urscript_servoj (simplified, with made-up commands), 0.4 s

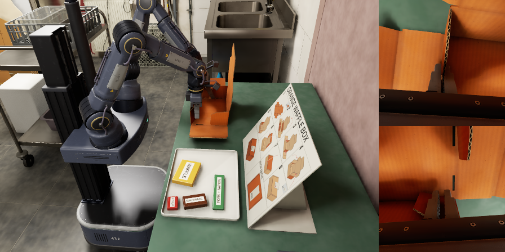R joints -31 38 -4 98 -19 56 37, 434 -26 40, 1 0 -100, 6 -100 0, 8. L joints -21 27 -17 117 -48 19 48, 493 188 18, 44 1 -90, 4 -100 1, 2. Torso joints 380. Base. Camera 546 -1113 744, -11 81 -57, 99 11 -4
right: servoj([-0.5490, 0.6589, -0.0654, 1.7074, -0.3341, 0.9695, 0.6498])
right: rq_move(236)
left: servoj([-0.3592, 0.4661, -0.2994, 2.0339, -0.8421, 0.3300, 0.8385])
left: rq_move(249)
set_torso([0.380])
set_base([0.000, 0.000, 0.0000])

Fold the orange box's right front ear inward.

right: servoj([-0.4480, 0.5194, -0.0915, 1.7076, -0.3637, 0.9997, 0.5053])
right: rq_move(234)
left: servoj([-0.3803, 0.5021, -0.3391, 2.0345, -0.8695, 0.3002, 0.8870])
left: rq_move(255)
set_torso([0.379])
set_base([0.000, 0.000, 0.0001])
